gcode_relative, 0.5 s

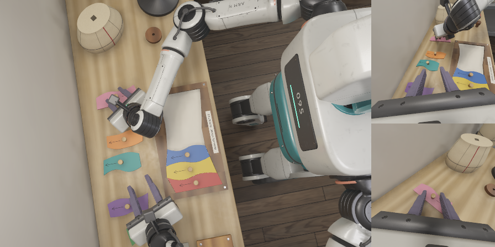R 605 -167 28, 41 -53 -74, -79 -61 0, 44. L 548 125 124, 28 -63 -72, -91 -41 1, 46. Base. Camera 409 109 1039, -2 -15 -99, -99 15 -1

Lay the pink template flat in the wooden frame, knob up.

T1 G91 G1 X0.3 Y-0.4 Z-2.1 A0.0 B0.0 C0.0 S0.1
